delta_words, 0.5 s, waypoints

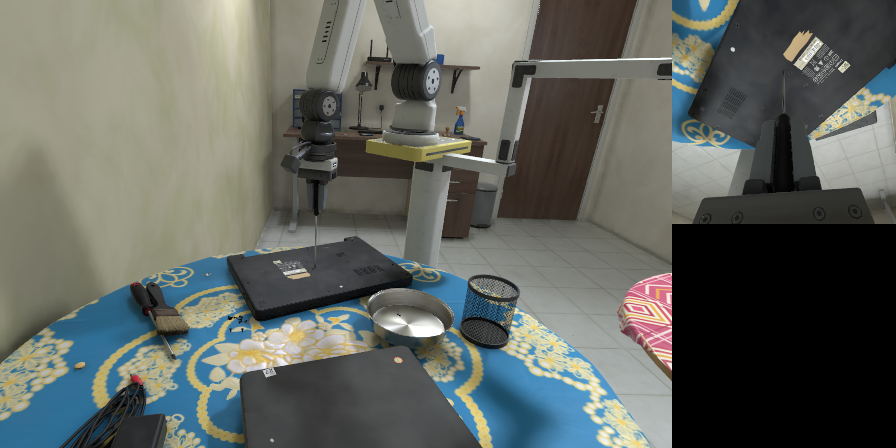R -29 224 728, 1 100 0, -95 1 32, 11. Camera 401, 1 34 94, 100 -4 0

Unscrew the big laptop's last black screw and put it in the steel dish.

R left 5 down 6 away 12 tipaway 0 close 11
